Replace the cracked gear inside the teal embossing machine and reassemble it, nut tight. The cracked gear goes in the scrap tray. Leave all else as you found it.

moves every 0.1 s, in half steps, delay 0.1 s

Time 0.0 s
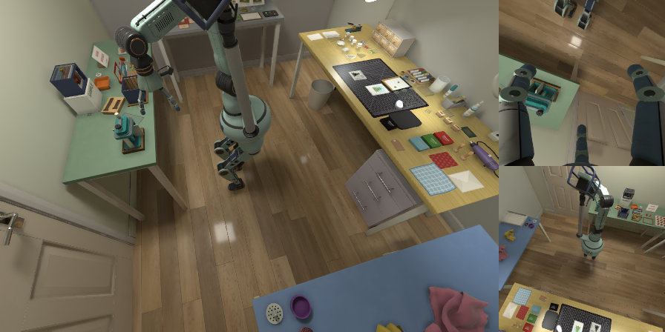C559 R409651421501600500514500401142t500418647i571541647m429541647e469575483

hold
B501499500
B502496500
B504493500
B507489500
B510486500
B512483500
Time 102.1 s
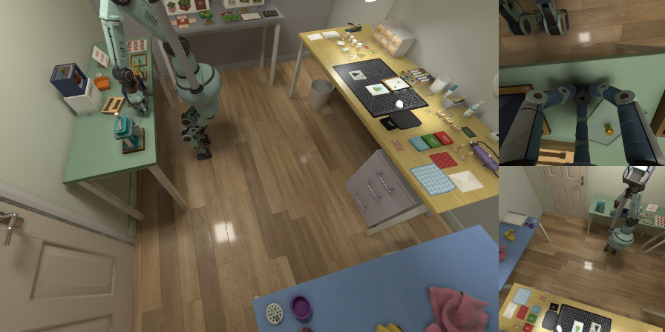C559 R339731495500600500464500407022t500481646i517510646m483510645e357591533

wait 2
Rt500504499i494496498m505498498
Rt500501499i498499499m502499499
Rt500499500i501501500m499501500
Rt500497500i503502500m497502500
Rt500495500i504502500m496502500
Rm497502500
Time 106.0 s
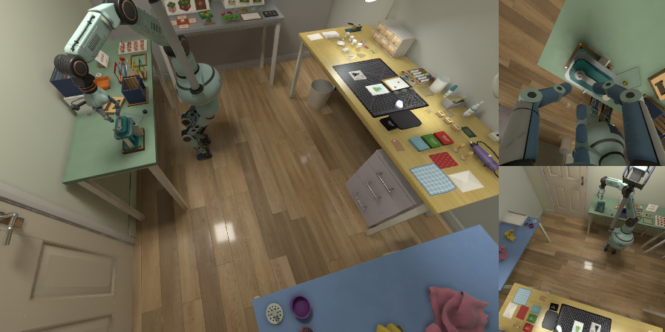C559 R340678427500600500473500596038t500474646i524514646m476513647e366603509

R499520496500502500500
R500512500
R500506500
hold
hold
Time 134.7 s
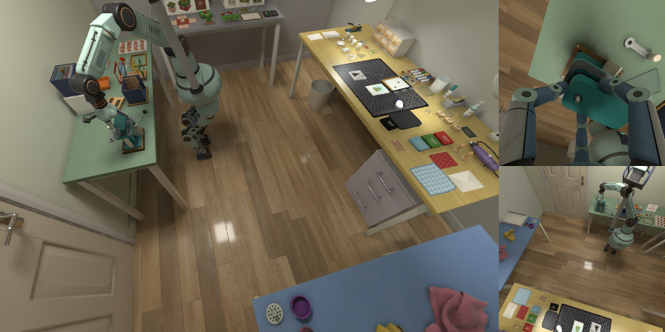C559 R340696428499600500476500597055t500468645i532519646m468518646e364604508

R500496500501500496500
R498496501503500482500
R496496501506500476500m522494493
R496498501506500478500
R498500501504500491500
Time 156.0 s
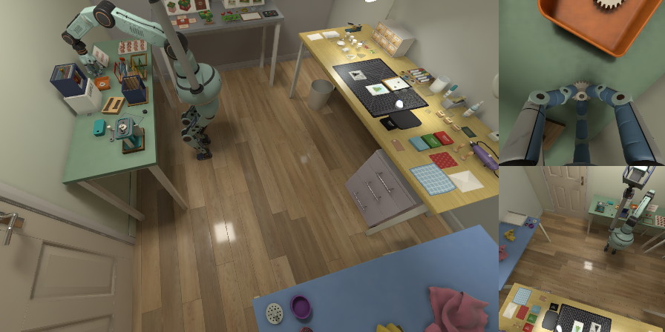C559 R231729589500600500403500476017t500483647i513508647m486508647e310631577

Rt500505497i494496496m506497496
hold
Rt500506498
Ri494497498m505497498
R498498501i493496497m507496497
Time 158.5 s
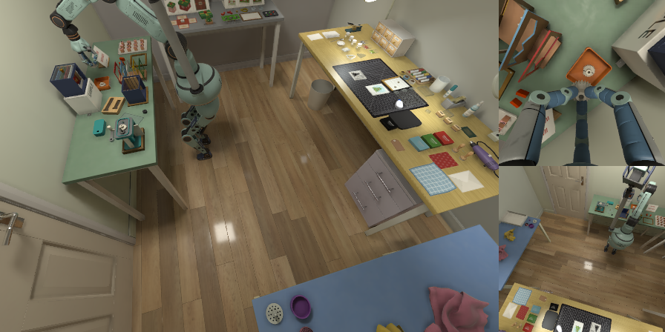C559 R258692560499600500412499452012t500485645i512506645m488507645e338595564

R572458414499474498500
R571462412499474498500
R569466412499476498500
R569468410499476498500
R570470408499476498500
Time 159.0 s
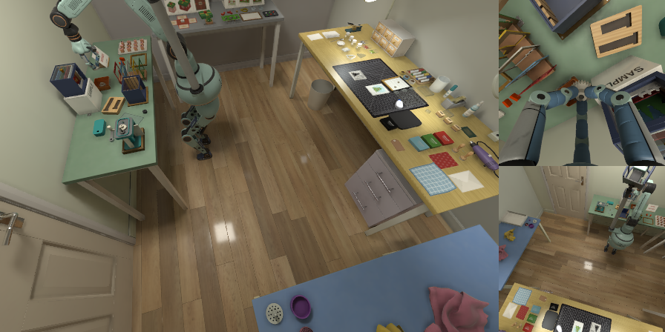C559 R277681536500600501426500433012t500485645i512506645m488507645e355585558

R570472408499476498500
R568472407498474499500i489496495
R567476405498474499500
R567478405499476498500
R566480403499476498500
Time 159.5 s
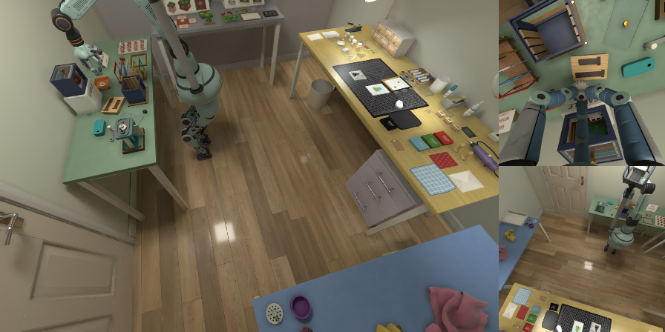C559 R296674510500600501444500417012t500486645i512507645m488507645e364581555

R566484403498476499500
R566486403498476499500
R563488399499474498500
R562492400499476498500
R563496398498478499500
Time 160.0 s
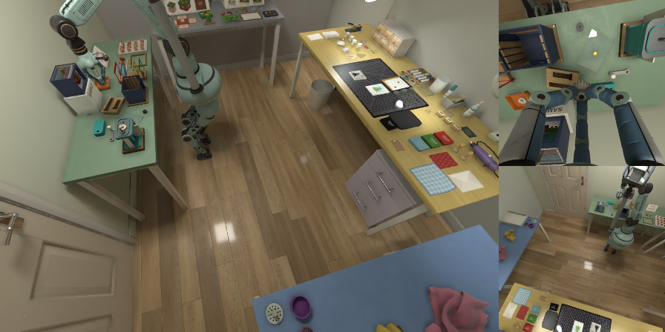C559 R313670483500600501465501406012t500486645i512507645m488507645e366582548

R562500400498478501500
R561506398498480501500
R559514399499484498500
R555524400499488498500
R549536408498490499500
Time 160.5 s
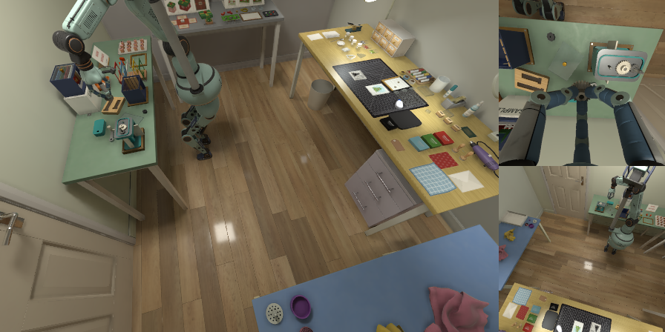C559 R330673455500600501481501402012t500486645i512507645m488507645e365588531

R540554427498492499500
R524566452
R512566476
R502556493
R498538501
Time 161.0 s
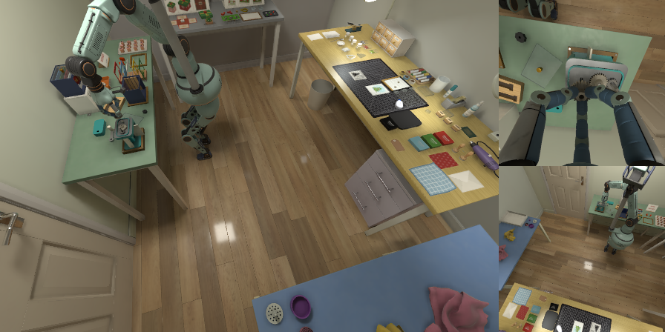C559 R336689443500600501485501401012t500486645i512507645m488507645e364595520

R498524501t500505498i488496494
R500510500
R500504500
hold
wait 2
R501502502
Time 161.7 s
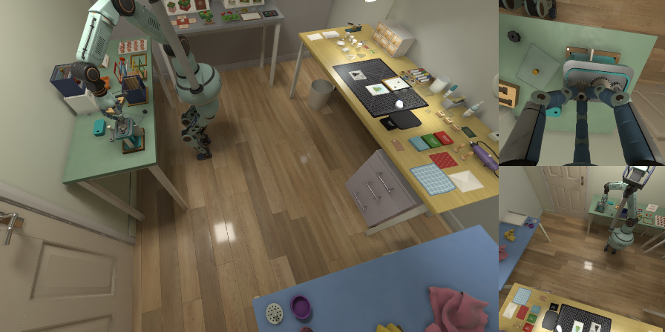C559 R336692443500600500485500401012t500485646i511507645m488507645e363596519

R501504502
R501508502
R500514500
R500518500
R500520500
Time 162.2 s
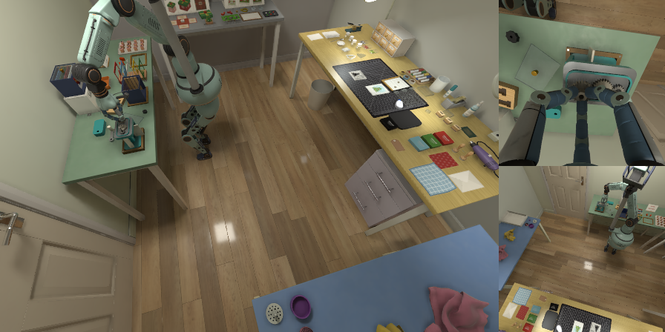C559 R336695443500600500485500401012t500485646i511507645m488507645e363596518

R500520500
R500522500500498500500
R500522500
R500520500
hold
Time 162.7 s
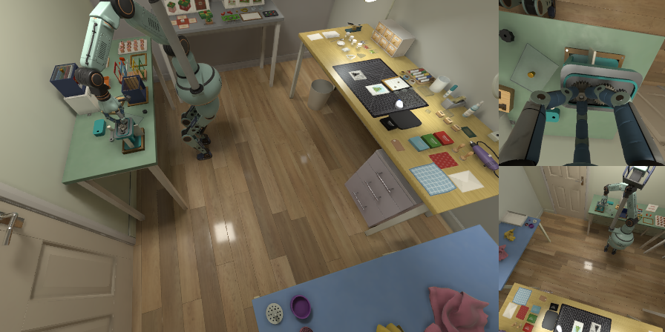C559 R336699443500600500485500401012t500486645i511508645m488507645e362597517

Rt500506497i491494495m509494495
hold
hold
Rt500503499i495497498m505497498
Rt500501500i500501500m500501500
Rt500498500i502501500m498501500
Rt500496500i503502500m497502500
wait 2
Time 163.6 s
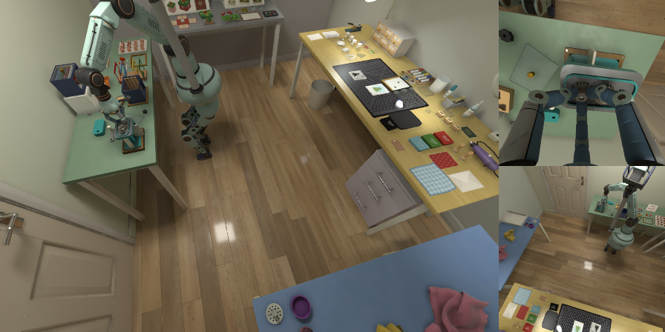C559 R336699443500600500485500401014t500485643i512508644m486508644e362597517

hold
Rt500496502i503502502m497502502
R500508500t500495503i503503503
R500504500i504503503m496503503
R500492500t500495503i504503503
R501478502i504503502m496503502
R500462500t500499501m499501501
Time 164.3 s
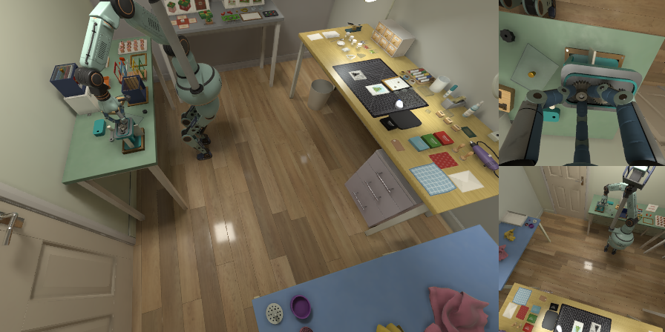C559 R336697443500600500485500401023t500480646i516510646m483510646e363597518

R500454500i501500500
R500462500i501500500
R500476500t500499500m499500500
R500486500i501500500
hold
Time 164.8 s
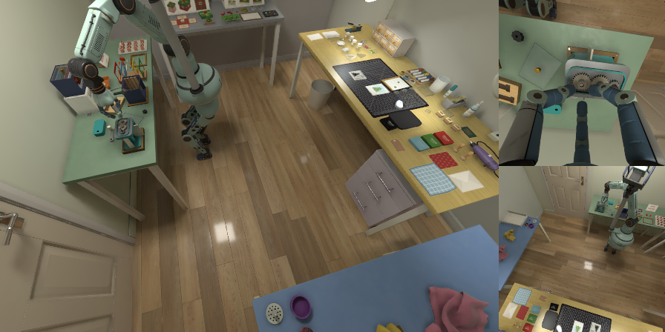C559 R336688443500600500485500401025t500479647i517511647m482511647e364594521

R500498500
hold
hold
R490502501500510500500t500494500i506503500m495503500
R476506504500524500500t500482500i516509500m485509500
R457510508500546500500t500476500i522512500m479512500
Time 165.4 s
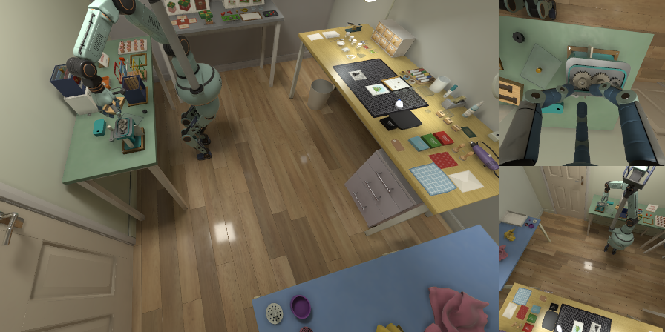C559 R334688444500600500477500403039t500472647i523514647m477514647e363595520

R440514508500566500500
R432516510500584500500
R430518511500598500500t500497500
R430518511498606501500
R432520510498608501500
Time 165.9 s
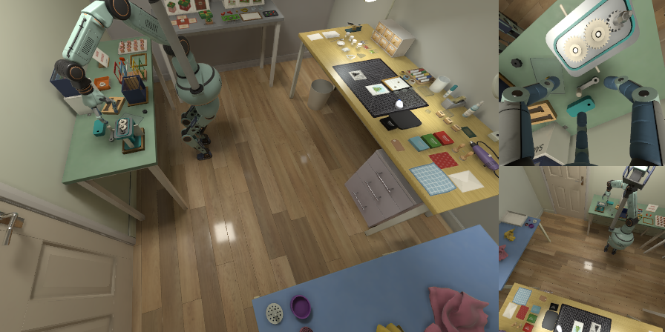C559 R316693447500600500413500450077t500454647i540523647m460523647e355600519

R432524510500608500500
R432524510500606500500
R434528510500608500500
R437530511499606502500
R438534509499606502500
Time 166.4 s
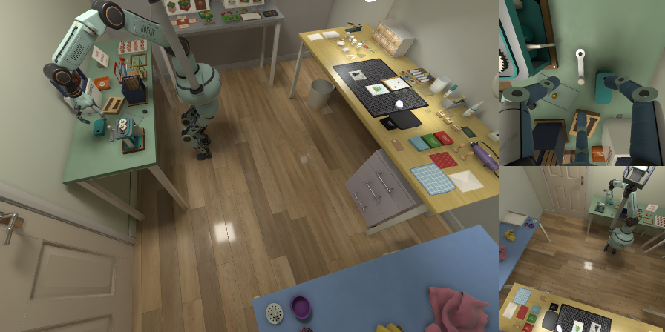C559 R298700450500600500412500548077t500454647i540523647m460523647e346608516

R440536508498604501500
R444544509500590500500
R450550508500574500500
R464554506500550500500
R478552504499528502500
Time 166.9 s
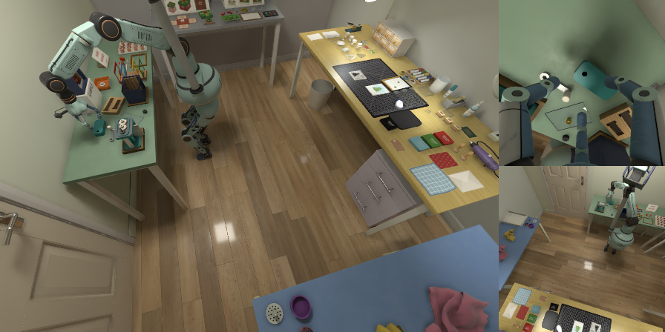C559 R284713452501600500470500596077t500454647i540523647m460523647e337620514

R490540501499512502500
R498524501
R500512500500500500500
R500504500
R500502500
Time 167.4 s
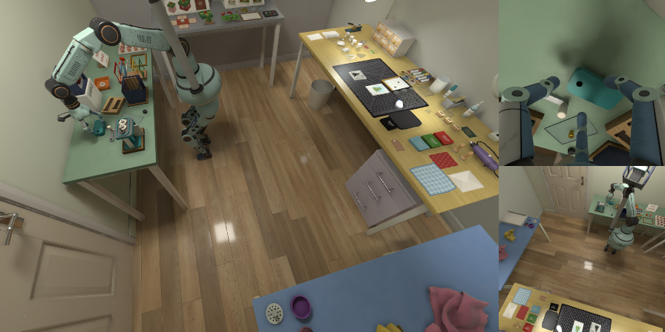C559 R282719452500600500476500597077t500454647i540523647m460523647e336623513

hold
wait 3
R500506500
R500516500
R500528500
R500534500
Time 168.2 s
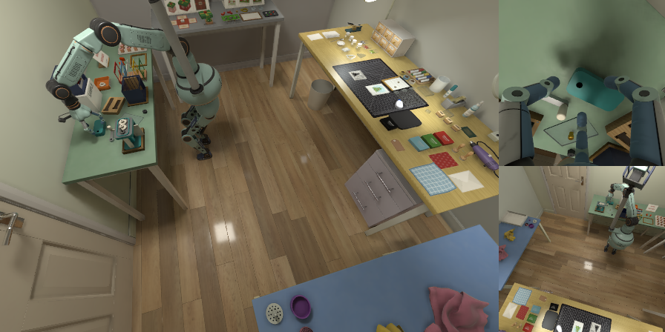C559 R282722452500600500476500597077t500454647i540523647m460523647e335624512

R500532500
R501526502
R501518502
R500512500
hold
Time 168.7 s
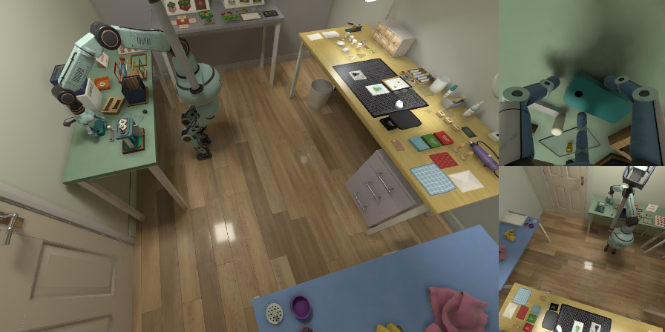C559 R282729452500600500476500597077t500454647i540523647m460523647e334627511

hold
hold
Rt500512500i490494500m510494500
hold
Rt500512500i489494500m511494500
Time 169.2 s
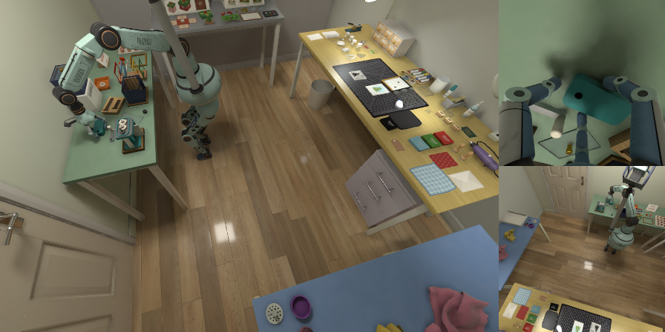C559 R282729452500600500476500597062t500462647i534519647m466519647e334627511

Rt500502499i497498499m503498499
Rt500504498i492496497m509496497
Rt500509497i485493495m515492495
Rt500511496i482492494m518491494
Rt500510497
R500498500
